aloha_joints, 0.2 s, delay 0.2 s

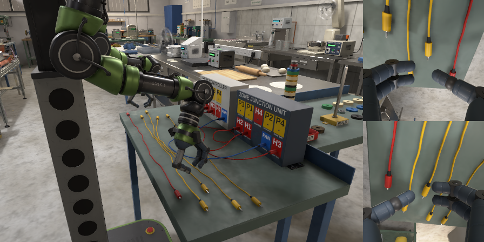R joints -3 -29 102 -19 -106 -16, 214 -266 858, 12 -12 -99, 92 39 7, 24, tips 0 -21 130, 12 20 130, -12 20 131. L joints 34 -21 98 -29 -100 -35, 213 389 858, 8 17 -98, -99 10 -6, 24, tips 0 21 130, 12 -20 131, -12 -20 131. Torso joints 819. Base. Camera -60 -850 1280, 35 86 -37, 92 -38 -1
[0.588, -0.372, 1.708, -0.511, -1.751, -0.608, 0.19, 0.000, 0.021, 0.130, 0.012, -0.020, 0.131, -0.012, -0.020, 0.131, -0.056, -0.499, 1.787, -0.335, -1.844, -0.287, 0.19, 0.000, -0.021, 0.130, 0.012, 0.020, 0.130, -0.012, 0.020, 0.131, 0.819, 0.000, 0.000, 0.000]

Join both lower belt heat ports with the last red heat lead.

[0.860, -0.377, 1.635, -0.587, -1.594, -0.722, 0.19, 0.000, 0.021, 0.130, 0.012, -0.021, 0.131, -0.012, -0.021, 0.131, 0.049, -0.557, 1.736, -0.232, -1.802, -0.062, 0.19, 0.000, -0.021, 0.130, 0.012, 0.021, 0.131, -0.012, 0.020, 0.131, 0.819, 0.000, 0.000, 0.000]
